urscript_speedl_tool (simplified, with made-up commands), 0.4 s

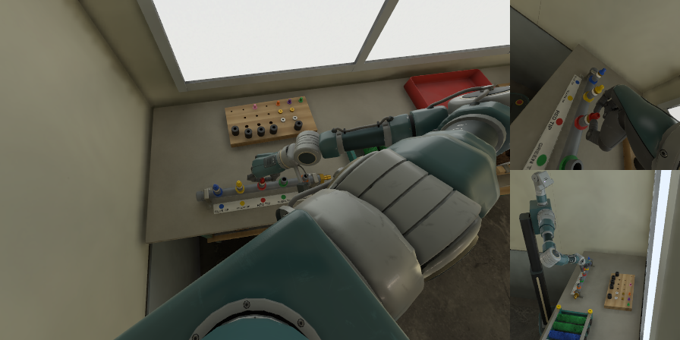R 22 648 249, -7 100 0, -100 -7 -4, 6, tips 17 31 106, 19 59 109, 7 44 65, -10 42 58, -22 41 52. Base. Head -34 66. Camera 755, 0 91 41, 100 0 0

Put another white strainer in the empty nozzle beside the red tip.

speedl(in_tool([-0.004, -0.001, -0.041, 0.00, 0.00, 0.00]), a=5)
rq_move(205)
set_thumb([-0.001, -0.016, 0.000])
set_index([-0.005, 0.023, -0.002])
set_middle([0.000, -0.002, 0.021])
set_ring([0.000, -0.001, 0.016])
set_little([0.001, -0.005, 0.017])
set_base([0.000, 0.000, 0.000])
set_head([0.00, 0.00])
